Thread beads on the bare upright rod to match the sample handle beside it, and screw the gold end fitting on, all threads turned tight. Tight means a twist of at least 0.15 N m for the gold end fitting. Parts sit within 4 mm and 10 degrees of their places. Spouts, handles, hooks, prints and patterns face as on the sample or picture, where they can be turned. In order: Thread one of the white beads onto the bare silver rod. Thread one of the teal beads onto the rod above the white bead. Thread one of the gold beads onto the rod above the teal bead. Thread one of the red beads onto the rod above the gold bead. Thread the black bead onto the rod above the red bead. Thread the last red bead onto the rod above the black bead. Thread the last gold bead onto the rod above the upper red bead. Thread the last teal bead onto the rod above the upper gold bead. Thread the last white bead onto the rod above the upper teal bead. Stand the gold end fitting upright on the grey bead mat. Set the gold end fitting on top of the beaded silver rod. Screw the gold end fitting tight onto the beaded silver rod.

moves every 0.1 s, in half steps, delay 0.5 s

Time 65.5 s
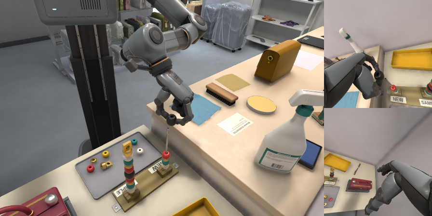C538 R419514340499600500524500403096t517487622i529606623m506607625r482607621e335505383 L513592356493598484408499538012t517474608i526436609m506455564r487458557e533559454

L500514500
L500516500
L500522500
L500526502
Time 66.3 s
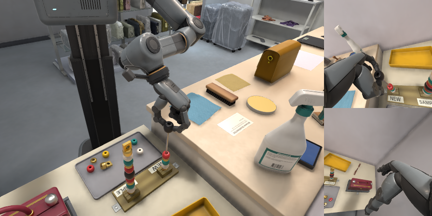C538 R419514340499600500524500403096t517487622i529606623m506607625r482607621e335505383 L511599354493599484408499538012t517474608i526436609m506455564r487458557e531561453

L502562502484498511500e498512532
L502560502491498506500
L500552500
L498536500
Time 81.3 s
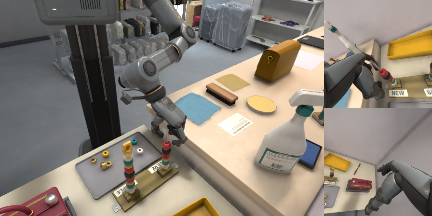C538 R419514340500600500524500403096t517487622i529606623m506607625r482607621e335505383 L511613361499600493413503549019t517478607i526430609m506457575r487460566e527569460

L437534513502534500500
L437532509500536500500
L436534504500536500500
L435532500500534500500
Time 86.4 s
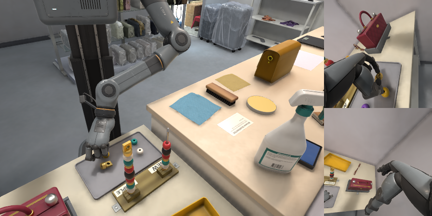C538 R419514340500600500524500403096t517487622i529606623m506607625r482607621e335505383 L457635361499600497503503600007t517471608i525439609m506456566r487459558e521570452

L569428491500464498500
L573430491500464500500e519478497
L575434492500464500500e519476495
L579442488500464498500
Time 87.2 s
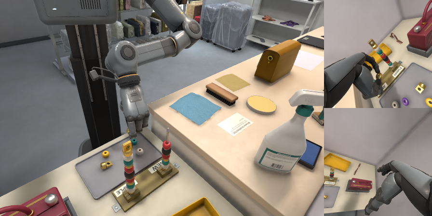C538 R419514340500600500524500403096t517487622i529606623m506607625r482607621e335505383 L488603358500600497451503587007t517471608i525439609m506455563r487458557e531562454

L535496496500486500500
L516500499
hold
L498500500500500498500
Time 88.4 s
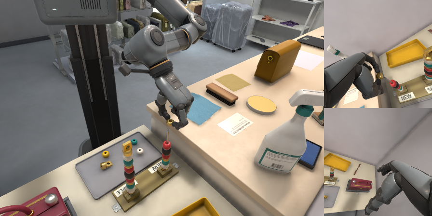C538 R419514340499600500524500403096t517487622i529606623m506607625r482607621e335505383 L512593354502600498424503565007t517471608i525439609m506455563r487458557e533559454

L500518502500500502500
L500528502497500504500
L500538500497500506500
L500548500495500507500
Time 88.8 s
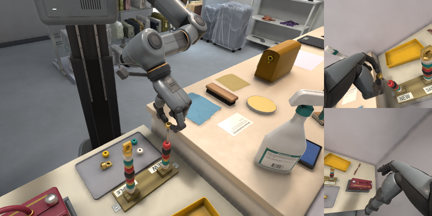C538 R419514340499600500524500403096t517487622i529606623m506607625r482607621e335505383 L511596353502600498424503565007t517471608i525439609m506455563r487458557e532559452

L500550502495500507500
L500538502495500505500
L500524500
L500512500
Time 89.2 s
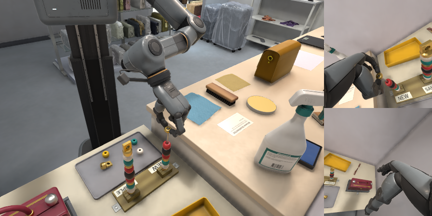C538 R419514340499600500524500403096t517487622i529606623m506607625r482607621e335505383 L511601353501600497424503565007t517471608i525439609m506455563r487458557e531561454

hold
hold
Lt501495498i499505497r500499499
Lt501498499i500502499r500499500
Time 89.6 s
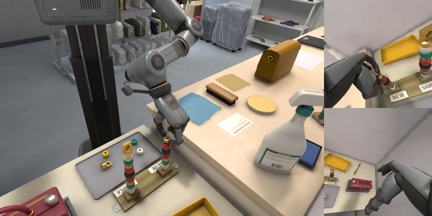C538 R419514340499600500524500403096t517487622i529606623m506607625r482607621e335505383 L511610353496600493424502565007t517471608i525439609m506455563r487458557e530564457

Lt500501500i500499500r500501500
Lt500502500r500501501
Lt500503500i500498500
Lt500503500i500497500
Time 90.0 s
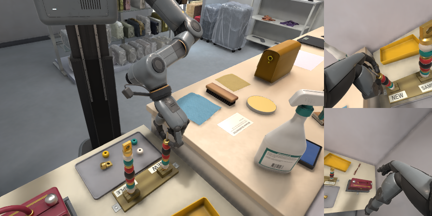C538 R419514340499600500524500403096t517487622i529606623m506607625r482607621e335505383 L511611353496600493424502565007t517471608i525439609m506455563r486458557e530564457

Lt500505500i501493500m500501503r500501502
Lt501505500i501492500m500501507r500501505
Lm500502507r500502506
Lm500500506r500501506
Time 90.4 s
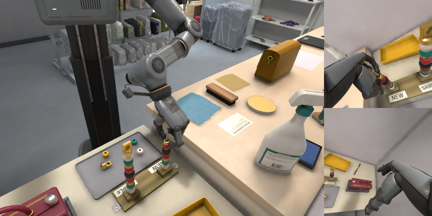C538 R419514340499600500524500403096t517487622i529606623m506607625r482607621e335505383 L511611353496600493424502565009t517473608i525438609m506455563r487458557e530564457

Lm500500505r500500504
hold
L502500502500498500500r500500501
L506496511500496500500t500499500r500500501
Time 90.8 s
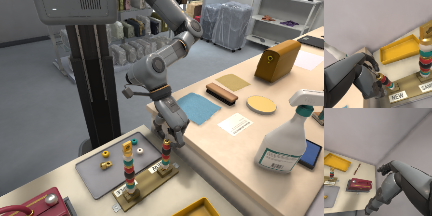C538 R419514340499600500524500403096t517487622i529606623m506607625r482607621e335505383 L511611353496600493424502565019t517479608i526430609m506457570r487460562e530564457

L508496524500492500500e508494514
L496508544502484498500e502504521
L481526559502476498500e489520524
L460546562502472498500e474536520
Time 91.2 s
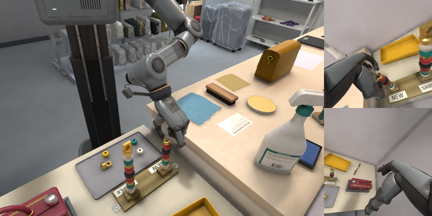C538 R419514340499600500524500403096t517487622i529606623m506607625r482607621e335505383 L511611353496600493424502565020t518479608i526429609m506457574r487460566e530564457

L444558559505470497500e460544509
L437564555505468497500e451546503
L437566553504468499500
L437566555504468499500
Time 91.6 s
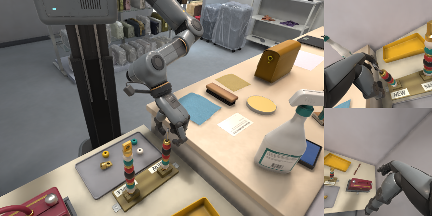C538 R419514340499600500524500403096t517487622i529606623m506607625r482607621e335505383 L511613360497600494419501558019t518479608i526429609m506457574r487460567e530566462

L437564555503468496500
L441560552503470496500
L449554545504474499500
L464538532504482499500e465516502
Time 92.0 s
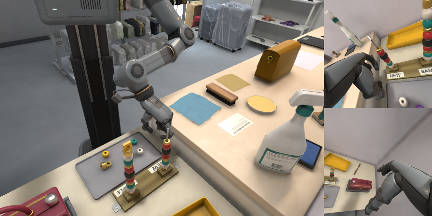C538 R419514340499600500524500403096t517487622i529606623m506607625r482607621e335505383 L497627374500600496406502535019t518478608i526429609m506457574r487460567e520575464

L478524520502490500500
L490512508500494500500
hold
hold
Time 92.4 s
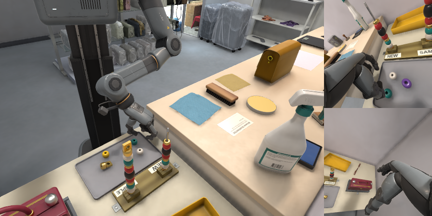C538 R419514340499600500524500403096t517487622i529606623m506607625r482607621e335505383 L486639385503600498401503515019t518478608i526429609m506457574r487460567e507583465

hold
hold
L499506496500502500500t500499500i500501500
L498512491t500497499i500504498m500500499r500500499
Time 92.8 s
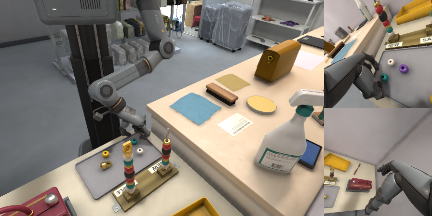C538 R419514340499600500524500403096t517487622i529606623m506607625r482607621e335505383 L482644388503600499400503507019t518478608i526429609m506457574r487460567e504585465

L498518491t500499500i500501500m500500501r500501500
L499520496t500497499i500503499m500500499r500500499
L500518498t500500501i500499501m500500501r500500501
L500516500
hold
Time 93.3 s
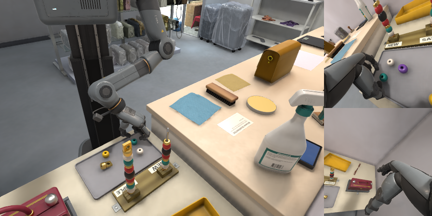C538 R419514340499600500524500403096t517487622i529606623m506607625r482607621e335505383 L481645387503600499400503508017t518477607i526431609m506457574r487460566e503585465

hold
L500500500
L500500500
Lt500497500i500503500
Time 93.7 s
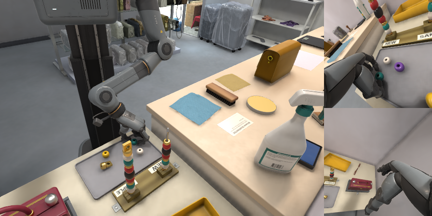C538 R419514340499600500524500403096t517487622i529606623m506607625r482607621e335505383 L481650387503600499400503508016t518476608i526431609m506457575r487460567e502585464

Lt500495500i500505500
Li500505500
Li500505500
Lt500502499i500501499
Lt500500498i500502498m500500499r500500499
Lt501497498i500504498m500500497r500500497
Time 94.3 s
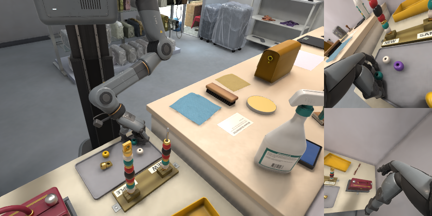C538 R419514340499600500524500403096t517487622i529606623m506607625r482607621e335505383 L481650387503600499400503508014t518475608i526432609m506457575r487460567e502585464

Lt501495498
Li500504499m500500497r500500497
Lt500494499i499506498m500500497r500500497
Lt500495499m500500497r500500497
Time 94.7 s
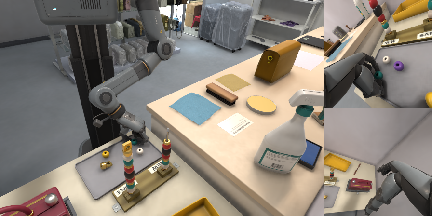C538 R419514340499600500524500403096t517487622i529606623m506607625r482607621e335505383 L481650387503600499400503508011t517474607i526436608m506457575r487460567e502585464

Lm500500497r500500497
Lt501494498m500500497r500500497
hold
Lm500500497r500499498
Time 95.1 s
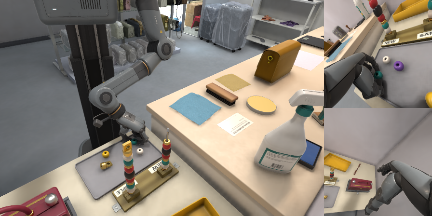C538 R419514340499600500524500403096t517487622i529606623m506607625r482607621e335505383 L481650387503600499400503508009t518472607i525437608m506456571r487460563e502585464

hold
L500498500
L500488500m500499498r500499499
L502474498500502500500
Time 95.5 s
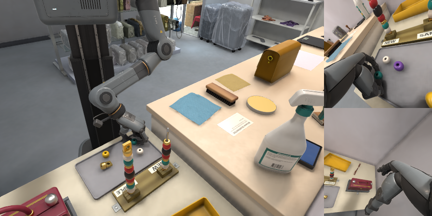C538 R419514340499600500524500403096t517487622i529606623m506607625r482607621e335505383 L481650387503600499400503508008t517472607i525437609m506456567r487460560e502585464

L507454493500506500500
L515434485502512500500r500499499e532486494
L523420476502518500500e543478490
L530414469500522500500e545474488
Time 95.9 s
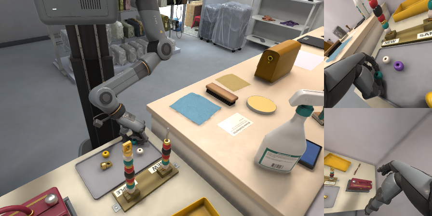C538 R419514340499600500524500403096t517487622i529606623m506607625r482607621e335505383 L481649387503600499400503508008t517472607i525437609m506456565r487459558e502585464

L533412467500524500500e547472488
L533412465500526500500e545470486
L531412465500526500500e541470485
L533410465500524500500e539468485
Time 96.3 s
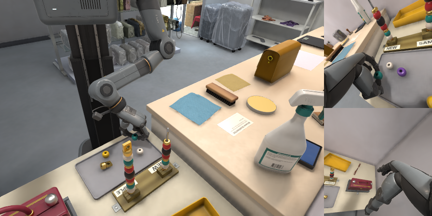C538 R419514340500600500524500403096t517487622i529606623m506607625r482607621e335505383 L484637384503600499401503515009t517472607i525437609m506455564r486458557e508582463

L535414464500524500500e539466485
L538418460500526500500e537462485
L546430452500526500500e536462482
L553446443500524502500e534462484
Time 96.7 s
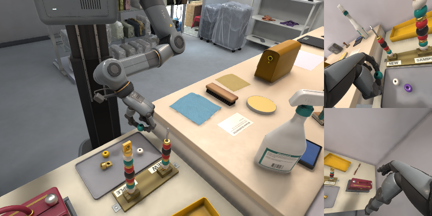C538 R419514340499600500524500403096t517487622i529606623m506607625r482607621e335505383 L491618377503600499406503533009t517472607i525437609m506455564r486457557e518576460

L556466439500522502500e527466487
L553482443498518500500e520470490
L540494459498514500500
L525502476498508500500
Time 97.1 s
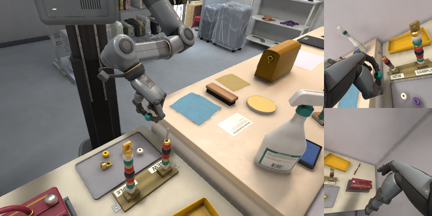C538 R419514340500600500524500403096t517487622i529606623m506607625r482607621e335505383 L499599369502600498414503550009t517472607i525437609m506455564r486457557e526568457

L510502490498504500500
hold
hold
hold
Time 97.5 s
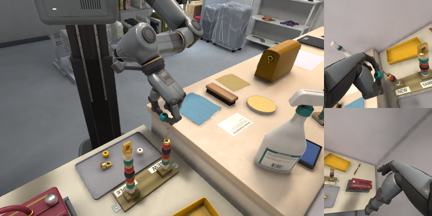C538 R419514340499600500524500403096t517487622i529606623m506607625r482607621e335505384 L510593356501600498423502563009t517472607i525437609m506455564r486457557e531561454

hold
L496508499
L490514498
L492516499
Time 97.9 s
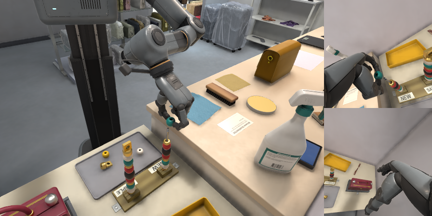C538 R419514340499600500524500403096t517487622i529606623m506607625r482607621e335505384 L512593354501600497425503566009t517472607i525437609m506455564r486457557e531561454

L496516499
L498516500t502495498i499506497
L500516500
L500522500
L500528502
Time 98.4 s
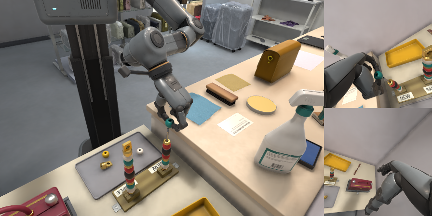C538 R419514340499600500524500403096t517487622i529606623m506607625r482607621e335505384 L511595354501600497424503565009t517472607i525437609m506455564r486457557e530562454

L500536502497500506500
L502540502494498509500
L502534500493498507500
L500522500495500503500
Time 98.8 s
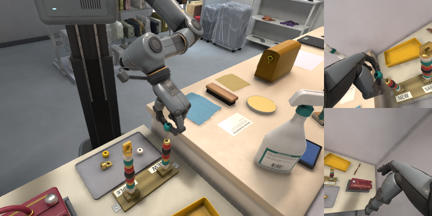C538 R419514340499600500524500403096t517487622i529606623m506607625r482607621e335505384 L511599354501600497424503565009t517472607i525437609m506455564r486457557e529563454

L500510502
hold
L500500500
hold
